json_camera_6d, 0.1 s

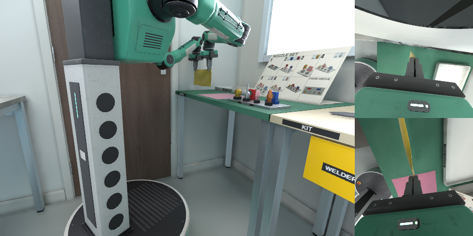R 225 -346 1256, 7 94 34, 93 -19 32, 2. L 146 -397 1454, 0 87 49, 93 -18 32, 2. Base. Camera 941, 1 -97 -24
{"right": {"position": [0.225, -0.346, 1.256], "rotation": [-0.365, -0.292, 0.884, 0.928, -0.188, 0.321], "gripper": 0.002}, "left": {"position": [0.146, -0.397, 1.454], "rotation": [-0.364, -0.459, 0.811, 0.932, -0.179, 0.316], "gripper": 0.002}, "base": [0.000, 0.000, 0.000]}

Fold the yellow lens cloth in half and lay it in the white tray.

{"right": {"position": [0.225, -0.345, 1.256], "rotation": [-0.365, -0.292, 0.884, 0.928, -0.189, 0.321], "gripper": 0.001}, "left": {"position": [0.146, -0.397, 1.454], "rotation": [-0.364, -0.459, 0.811, 0.931, -0.180, 0.316], "gripper": 0.000}, "base": [0.000, 0.000, -0.001]}
